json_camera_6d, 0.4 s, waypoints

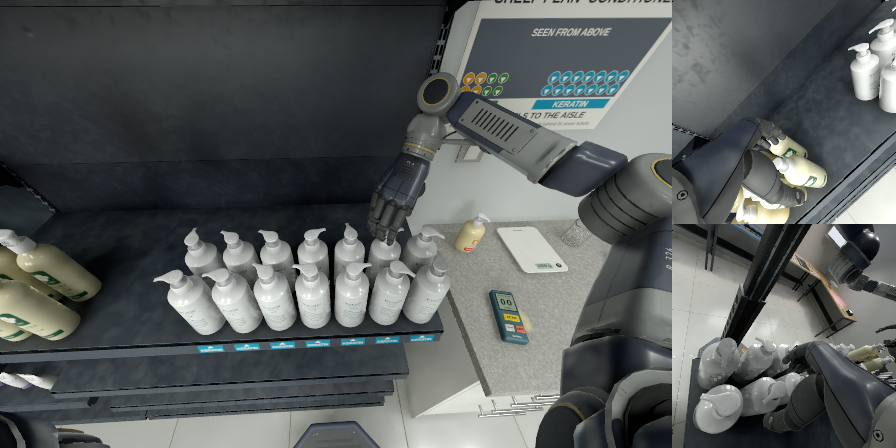R 129 1 514, 0 69 72, -59 59 -56, 79, tips 15 0 124, 21 94 125, 4 94 125, -12 94 121, -27 93 108. L -606 84 385, 0 69 72, -15 72 -68, 80, tips 15 0 125, 21 -94 126, 4 -94 125, -13 -95 121, -28 -96 107. Base. Camera 596, 0 -69 -72
{"right": {"position": [0.129, 0.001, 0.514], "rotation": [0.809, 0.422, -0.409, -0.587, 0.585, -0.559], "gripper": 0.079, "thumb": [0.015, 0.000, 0.124], "index": [0.021, 0.094, 0.125], "middle": [0.004, 0.094, 0.125], "ring": [-0.012, 0.094, 0.121], "little": [-0.027, 0.093, 0.108]}, "left": {"position": [-0.606, 0.084, 0.385], "rotation": [0.988, 0.108, -0.108, -0.152, 0.715, -0.682], "gripper": 0.080, "thumb": [0.015, 0.000, 0.125], "index": [0.021, -0.094, 0.126], "middle": [0.004, -0.094, 0.125], "ring": [-0.013, -0.095, 0.121], "little": [-0.028, -0.096, 0.107]}, "base": [0.000, 0.000, 0.000]}

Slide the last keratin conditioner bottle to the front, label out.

{"right": {"position": [0.175, 0.009, 0.495], "rotation": [0.430, 0.651, -0.625, -0.903, 0.310, -0.299], "gripper": 0.080, "thumb": [0.015, -0.001, 0.124], "index": [0.021, 0.095, 0.125], "middle": [0.004, 0.094, 0.125], "ring": [-0.012, 0.095, 0.121], "little": [-0.028, 0.095, 0.107]}, "left": {"position": [-0.605, 0.084, 0.384], "rotation": [0.988, 0.108, -0.107, -0.152, 0.715, -0.682], "gripper": 0.080, "thumb": [0.015, 0.000, 0.125], "index": [0.021, -0.095, 0.126], "middle": [0.004, -0.094, 0.125], "ring": [-0.013, -0.095, 0.121], "little": [-0.027, -0.096, 0.107]}, "base": [0.000, 0.000, 0.000]}
